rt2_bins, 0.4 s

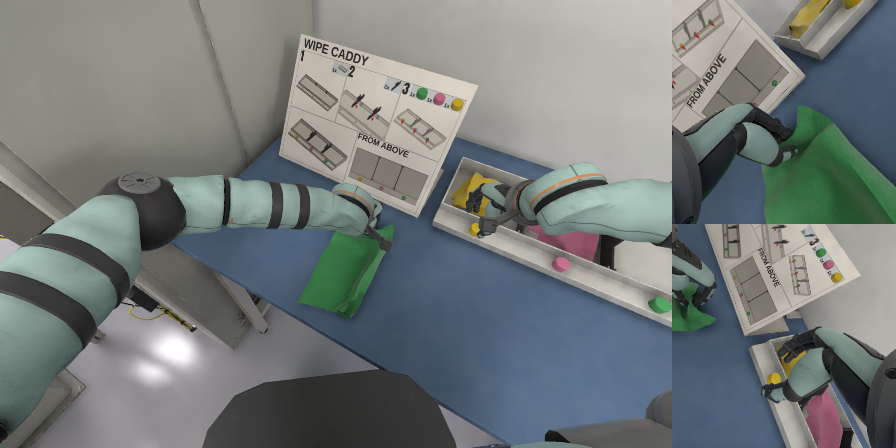R 403 -311 134, 0 0 -100, 99 -11 0, 44, tips 13 11 105, 20 68 105, 5 68 105. L 483 -130 13, 0 0 -100, -83 56 0, 0, tips 14 -33 103, 20 -45 106, 5 -45 105. Base. Camera 112 -10 578, 57 -7 -82, -11 -99 1

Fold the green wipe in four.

0 128 128 128 128 128 128 117 128 128 128 128 128 128 128 128 128 128 128 142 128 128 128 255 128 127 128 128 129 127 128 129 127 128 128 128
